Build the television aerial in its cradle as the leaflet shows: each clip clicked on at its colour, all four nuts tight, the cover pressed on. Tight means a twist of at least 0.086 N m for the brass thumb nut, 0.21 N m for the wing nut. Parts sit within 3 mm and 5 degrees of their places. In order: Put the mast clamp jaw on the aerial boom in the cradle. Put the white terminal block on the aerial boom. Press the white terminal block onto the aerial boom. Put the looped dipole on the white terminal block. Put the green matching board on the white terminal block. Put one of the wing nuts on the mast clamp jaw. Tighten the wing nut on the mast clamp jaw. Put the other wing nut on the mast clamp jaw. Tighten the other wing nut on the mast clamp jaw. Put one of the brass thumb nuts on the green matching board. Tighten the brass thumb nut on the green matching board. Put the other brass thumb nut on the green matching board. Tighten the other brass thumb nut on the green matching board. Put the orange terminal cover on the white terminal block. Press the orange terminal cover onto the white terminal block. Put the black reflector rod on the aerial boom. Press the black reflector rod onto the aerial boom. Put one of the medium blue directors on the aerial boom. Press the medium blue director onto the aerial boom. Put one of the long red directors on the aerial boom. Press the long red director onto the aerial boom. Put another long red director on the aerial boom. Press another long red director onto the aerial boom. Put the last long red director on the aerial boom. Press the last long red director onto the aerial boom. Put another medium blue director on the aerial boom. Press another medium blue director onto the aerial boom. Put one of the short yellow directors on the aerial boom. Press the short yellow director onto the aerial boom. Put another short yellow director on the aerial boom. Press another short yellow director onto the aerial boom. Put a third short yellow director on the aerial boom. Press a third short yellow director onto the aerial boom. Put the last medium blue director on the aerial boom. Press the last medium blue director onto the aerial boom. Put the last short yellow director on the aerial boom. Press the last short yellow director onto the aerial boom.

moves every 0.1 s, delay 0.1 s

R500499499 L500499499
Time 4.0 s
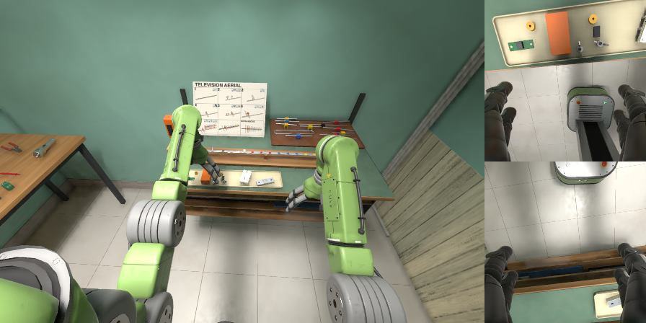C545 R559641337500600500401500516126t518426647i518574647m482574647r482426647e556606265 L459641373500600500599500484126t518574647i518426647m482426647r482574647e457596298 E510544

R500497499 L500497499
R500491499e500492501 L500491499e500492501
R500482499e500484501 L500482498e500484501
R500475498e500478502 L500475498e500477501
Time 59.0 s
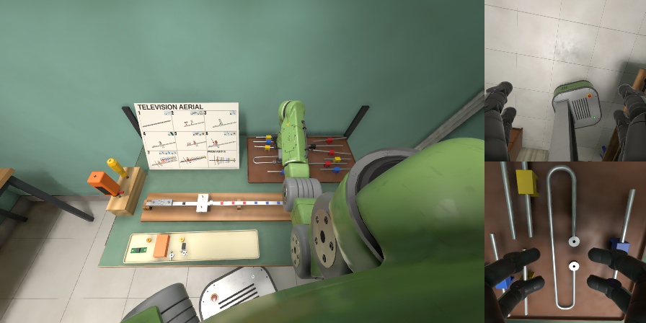C556 R546679382500600500506500400053t519465635i518534633m482534633r482466633e544624306 L383656170500600500484500599126t518574647i518426647m482426647r482574647e443616213 E475555

R500504499t500499501i500501500m500500501r500499500
Rt500501499i500499500m500499500r500501500
R501500499t500501497i500502501m500502501r500498501
Rt500501497
hold
Rm500501500
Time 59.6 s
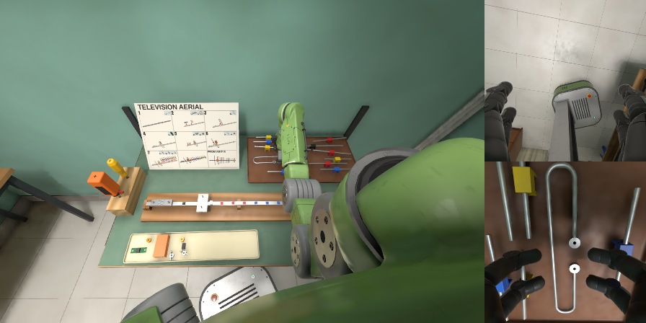C556 R546680382500600500506500400052t519466633i518534634m482533634r482466634e544624305 L383656170500600500484500599126t518574647i518426647m482426647r482574647e443616213 E475555

R500503499
R500508499
R500512499
R501515499
R501515499
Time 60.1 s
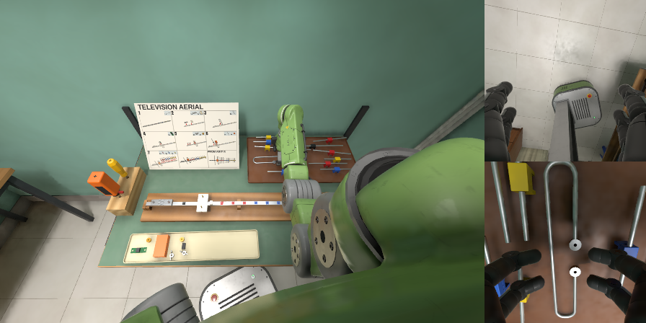C556 R546684382500600500506500400052t519466633i518534634m482534634r482466634e544626305 L383656170500600500484500599126t518574647i518426647m482426647r482574647e443616213 E475555

R501513499
R500508499
R500504499
hold
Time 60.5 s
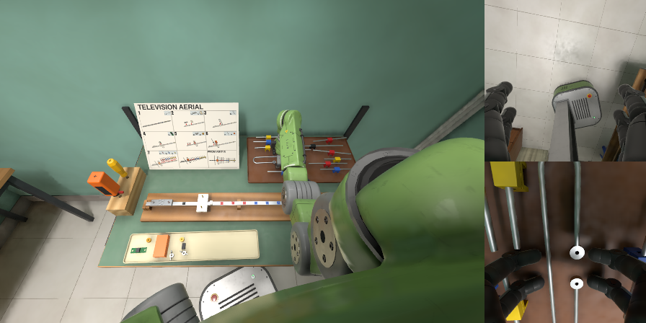C556 R546689382500600500506500400052t519466633i518534634m482534634r482466634e544627305 L383656170500600500484500599126t518574647i518426647m482426647r482574647e443616213 E475555

hold
Rt500506497i500495497m500494497r500505497
Rt500511497i500489497m500489497r500511497
Rt500502499i500497499m500497499r500503499
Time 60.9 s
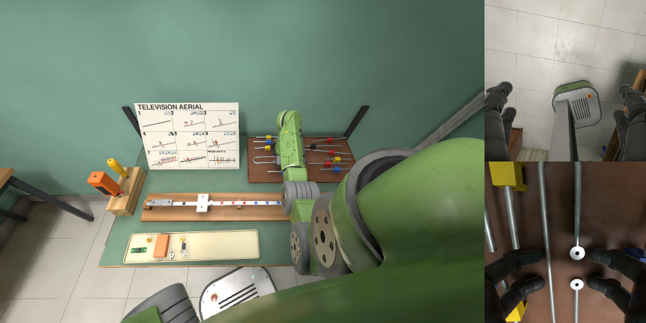C556 R546689382500600500506500400046t519469632i518532632m482531632r482469632e544627305 L383656170500600500484500599126t518574647i518426647m482426647r482574647e443616213 E475555

Rt500502498i500496497m500496497r500504497
hold
Rt500507498i500491497m500492497r500508497
R500500499i500493499m500493499r500507499
Rt500507499i500492499m500492499r500508499
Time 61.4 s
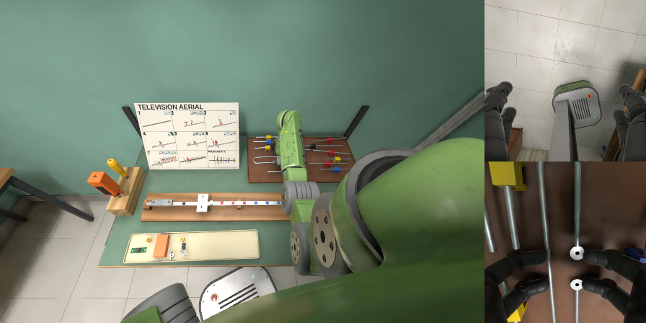C556 R546689382500600500506500400039t519473630i518527630m482527630r482473630e544627305 L383656170500600500484500599126t518574647i518426647m482426647r482574647e443616213 E475555

Rt500507498i500491497m500490497r500508498
Rt500508498i500490497r500509497
R501502499t500508497i500489496m500489496r500510496
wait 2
R500490499
R498479496500501500500
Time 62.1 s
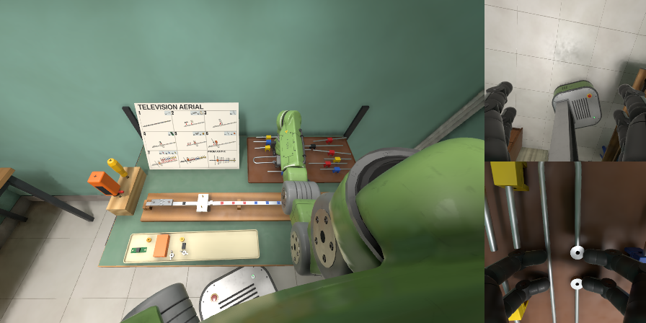C556 R546688382500600500507500400039t519473631i518528631m482527631r482473630e544627305 L383656170500600500484500599126t518574647i518426647m482426647r482574647e443616213 E475555

R492465489501505500500
R483461477500510500500
R473468465500517500500
R464482456499521500500
